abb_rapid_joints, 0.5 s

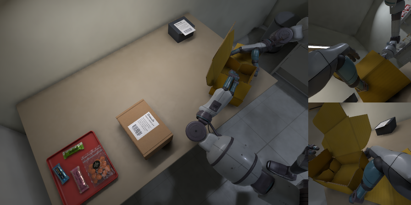R joints 47 62 -46 98 119 -18 8, 702 -256 34, 7 87 -49, 100 -8 -1, 119, tips 21 -25 145, 30 143 143, 7 141 148. L joints 62 13 -27 61 132 -82 -102, 754 -55 127, -2 -94 -34, 22 33 -92, 102, tips 21 4 153, 30 -118 155, 6 -118 155. Torso joints 469. Base. Camera 846 435 776, 22 -40 -89, -91 -41 -4
T_ROB_R: MoveAbsJ [47.0,61.8,-45.9,97.8,119.1,-17.8,8.0], vmax, fine, tool0;
T_ROB_R: g_MoveTo 119.0;
T_ROB_R: Set_thumb [21.0,-25.0,144.7];
T_ROB_R: Set_index [30.1,142.6,143.1];
T_ROB_R: Set_middle [7.0,141.2,148.2];
T_ROB_L: MoveAbsJ [62.0,12.5,-27.2,60.7,131.7,-82.4,-102.2], vmax, fine, tool0;
T_ROB_L: g_MoveTo 102.2;
T_ROB_L: Set_thumb [21.5,4.2,152.7];
T_ROB_L: Set_index [29.7,-118.3,154.8];
T_ROB_L: Set_middle [5.7,-118.5,154.5];
Set_torso [468.8];
Set_base [0.0,0.0,0.0];

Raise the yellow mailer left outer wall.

T_ROB_R: MoveAbsJ [47.5,61.8,-46.5,97.6,118.9,-18.0,8.8], vmax, fine, tool0;
T_ROB_R: Set_thumb [20.6,-14.8,148.4];
T_ROB_R: Set_index [30.8,138.7,145.1];
T_ROB_R: Set_middle [5.7,133.9,150.0];
T_ROB_L: MoveAbsJ [62.0,11.5,-26.6,59.5,132.6,-83.4,-103.2], vmax, fine, tool0;
T_ROB_L: g_MoveTo 98.5;
T_ROB_L: Set_thumb [20.5,0.3,154.3];
T_ROB_L: Set_index [29.6,-118.4,154.8];
T_ROB_L: Set_middle [5.7,-118.6,154.6];
Set_base [0.1,-0.1,0.0];
